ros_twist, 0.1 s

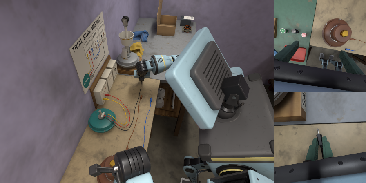R 542 -510 37, 9 -47 -88, -98 -20 0, 13. L 453 295 298, 25 0 -97, -1 -100 0, 110. Base. Camera 346 452 922, 16 -67 -72, -98 -22 -2

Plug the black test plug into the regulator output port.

right_twist: {linear: {x: 0.043, y: 0.009, z: 0.068}, angular: {x: -0.01, y: -0.01, z: 0.75}}
right_gripper: {position: 0.000}
left_twist: {linear: {x: 0.000, y: 0.000, z: 0.000}, angular: {x: 0.00, y: 0.00, z: 0.00}}
left_gripper: {position: 0.110}
cmd_vel: {linear: {x: 0.000, y: 0.000}, angular: {z: 0.00}}
